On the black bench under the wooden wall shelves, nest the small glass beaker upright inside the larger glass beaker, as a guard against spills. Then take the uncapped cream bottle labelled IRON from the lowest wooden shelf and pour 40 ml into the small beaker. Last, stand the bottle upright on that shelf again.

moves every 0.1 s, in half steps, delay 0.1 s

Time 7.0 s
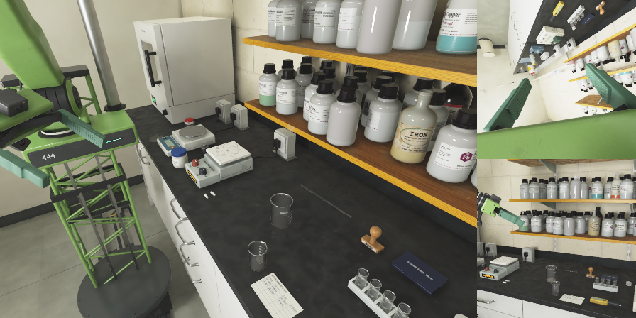C529 R437551348583549474532495595104e367416410

hold
B501500504
B503500515
B506500529
B509500543
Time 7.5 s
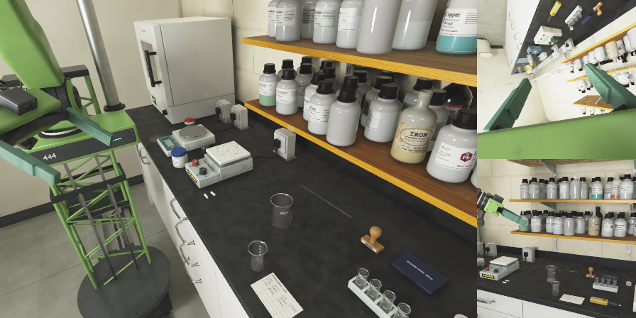C529 R442551351584549477529495596104e369416411

B511499554
B512498563
B514498568
B514498571
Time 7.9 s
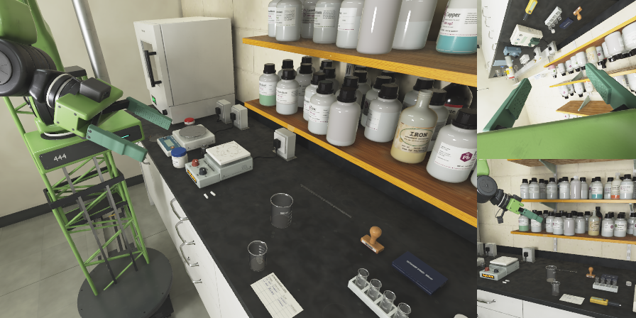C529 R468551368587549492512495599104e385416414

B514497570
B513496566
B511495560
B509496550
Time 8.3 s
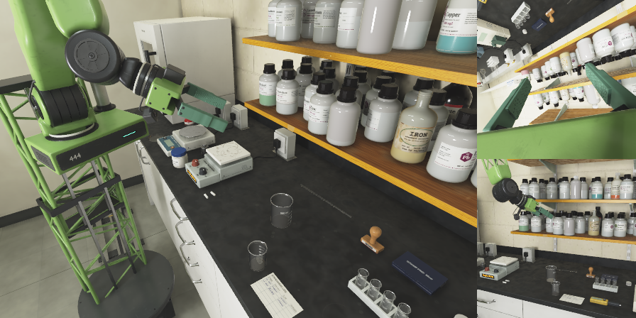C529 R495551393587549510491495600104e404416421

B507497538
B504498525
B502499511
hold
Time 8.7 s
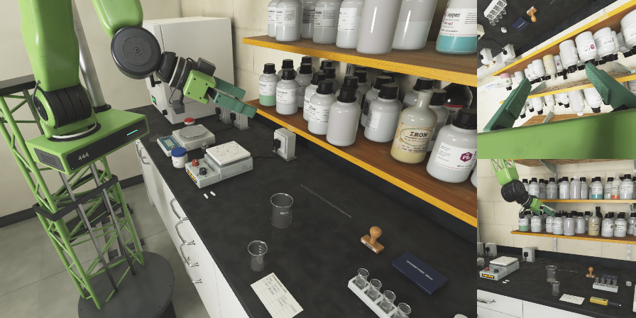C529 R506551408585549519481495598104e414416427

hold
hold
hold
hold
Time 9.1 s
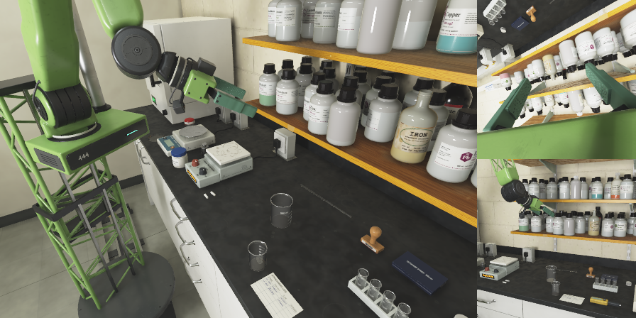C529 R506551408585549519481495598104e414416427

R495512506498492504497
R490526517497484510489
R480548530493472518500
R470566540489458523488
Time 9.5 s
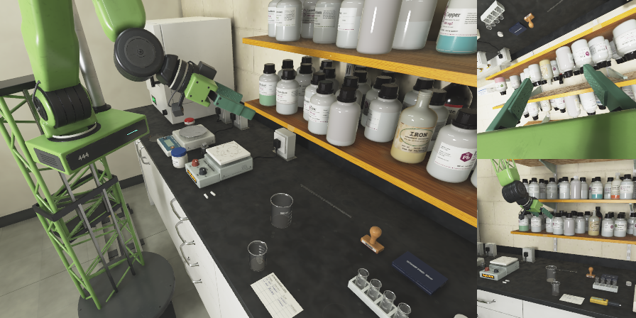C529 R504555411581553525472496596093e415416426

R464578542487450527500
R457582536487448530489
R455580526484448529500
R451580514481448529489
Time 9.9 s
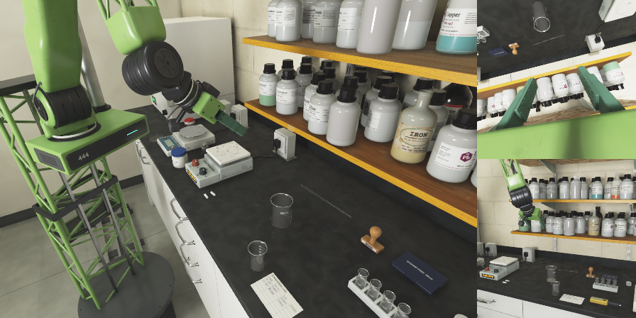C529 R495572419555571545440496580075e422421421

R450578500479448528500
R451576487477448527488
R453570473475448523500
R457568462473448520487
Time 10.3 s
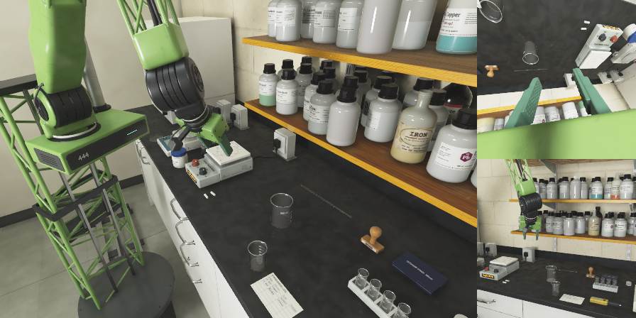C529 R484589418520586547415492551056e433428417

R467564452471446519500
R477562445472446516487
R488560440473446510500
R498556437475444506488
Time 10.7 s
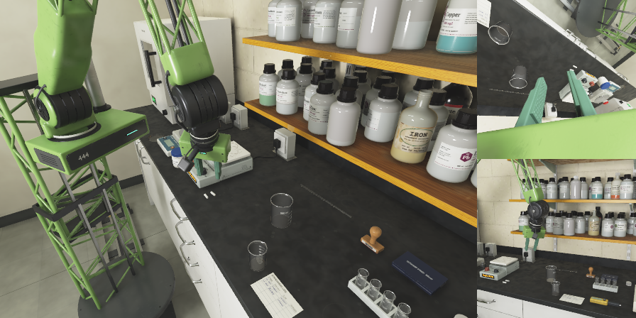C529 R478604407493595531402488515036e443436414

R514554445478444501500
R528552454482444496488
R541550465488442491500
R551550475494440489490
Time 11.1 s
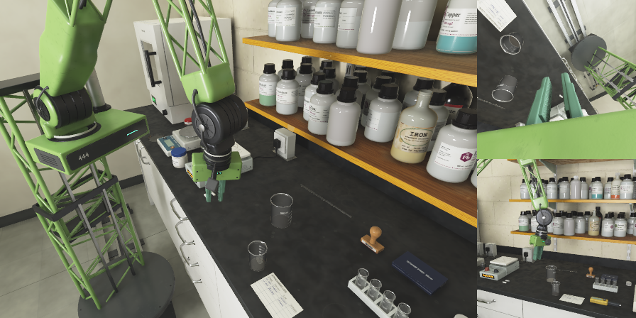C529 R482615395485598512404489474016e453445412

R561552482498440487500
R562552486498440487500
R562550486497440485500
R562550489498442487500
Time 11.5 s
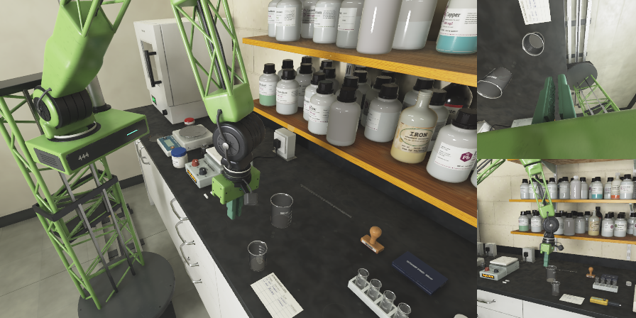C529 R495627391491600504425496434008e463455411

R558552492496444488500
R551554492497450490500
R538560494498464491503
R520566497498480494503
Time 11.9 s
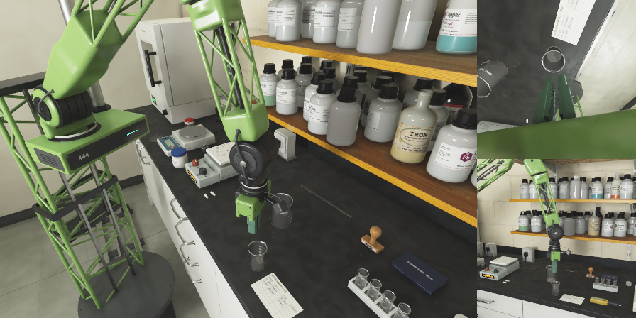C529 R507639389498600501457500410008e472466410

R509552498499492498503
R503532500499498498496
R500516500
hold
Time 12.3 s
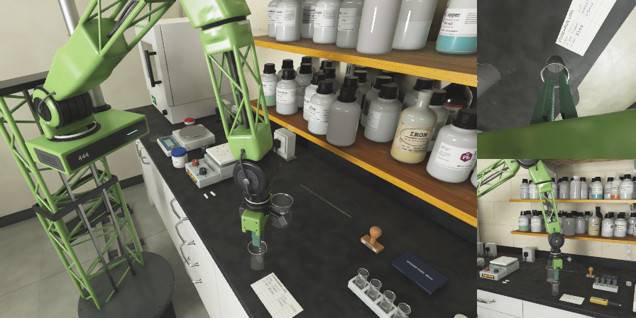C529 R509649389500600500463500407007e478475407

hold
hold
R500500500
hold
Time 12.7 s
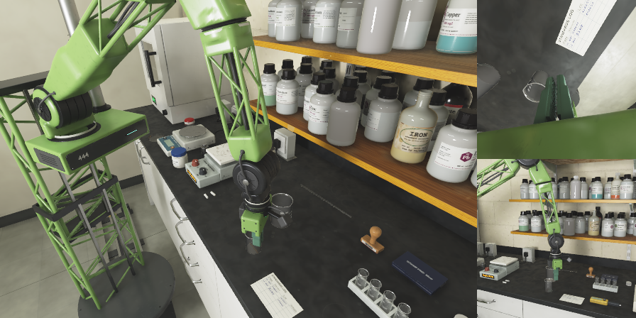C529 R509649389500600500463500407005e478476407

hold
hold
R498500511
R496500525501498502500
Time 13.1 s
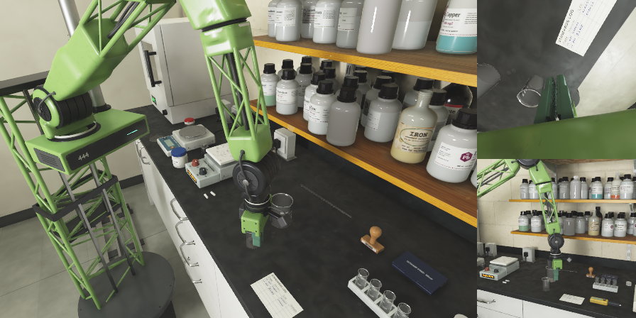C529 R509649389500600500463500407005e478476407

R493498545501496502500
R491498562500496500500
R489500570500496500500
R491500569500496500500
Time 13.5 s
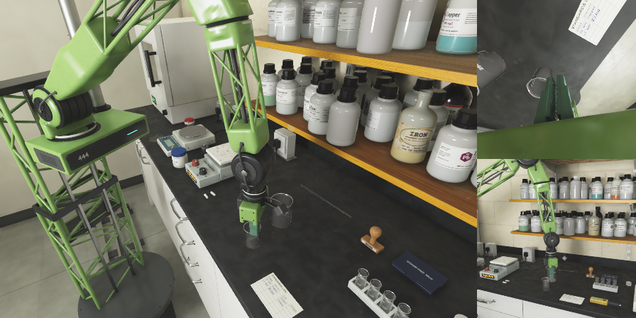C529 R507649401500600500465500406005e480474413

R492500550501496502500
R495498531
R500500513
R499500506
